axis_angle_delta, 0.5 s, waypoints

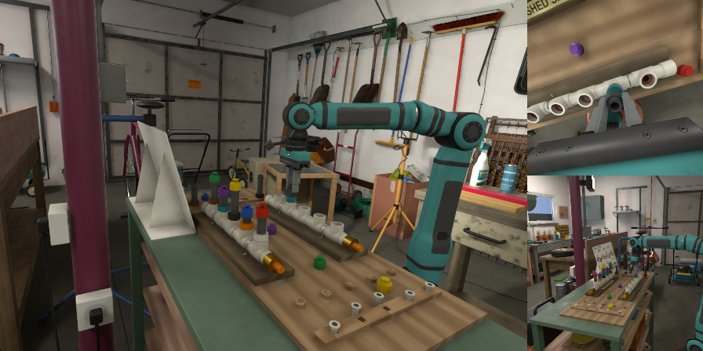R 506 -212 127, 0 0 -100, -15 -99 0, 26. Camera 1126 525 376, -55 -80 -22, -83 55 6

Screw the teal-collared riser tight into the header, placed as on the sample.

position: 0.1 0.0 0.0; rotation: 0.00 0.00 1.00 21.8; gripper: 4.1
